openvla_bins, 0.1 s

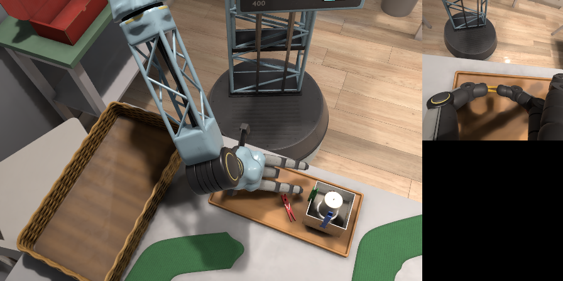R 117 65 940, 41 2 91, 89 23 -40, 16, tips 0 -21 159, 30 122 159, 0 18 160, -30 123 159. Camera 889, -9 -49 -87

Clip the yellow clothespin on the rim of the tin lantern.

129 128 126 120 115 108 25 128 128 128 128 128 128 128 128 128 128 128 128
